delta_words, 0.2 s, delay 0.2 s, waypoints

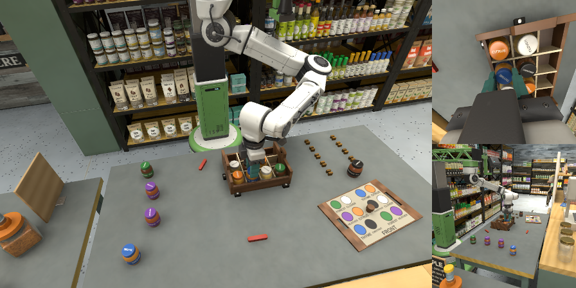R 87 610 550, 0 100 0, -17 0 99, 35. Base. Camera 689, -4 66 75, 100 7 0

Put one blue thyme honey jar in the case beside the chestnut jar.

R down 10 near 1 tipaway 0 open 7 B501500500
